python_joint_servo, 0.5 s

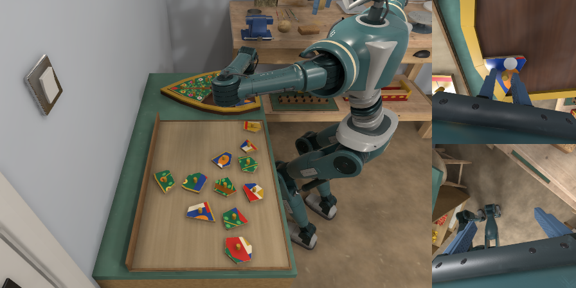R joints -12 122 30 114 -55 90 -144, 356 -323 290, 0 0 -100, 0 -100 0, 110. L joints 81 58 -93 124 -100 84 92, 364 214 47, 1 0 -100, 42 -91 0, 28. Torso joints 306. Base. Camera -256 1040 801, 49 -51 -71, -73 -69 0
right.servo_j([-0.211, 2.133, 0.523, 1.990, -0.964, 1.569, -2.513])
right.gripper.move(0.110)
left.servo_j([1.416, 1.009, -1.629, 2.171, -1.753, 1.460, 1.606])
left.gripper.move(0.028)
torso.move(0.306)
base.move(0.000, 0.000, 0.000)

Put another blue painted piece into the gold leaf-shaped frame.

right.servo_j([-0.210, 2.133, 0.523, 1.992, -0.964, 1.570, -2.511])
left.servo_j([1.473, 1.140, -1.576, 2.257, -1.669, 1.519, 1.553])
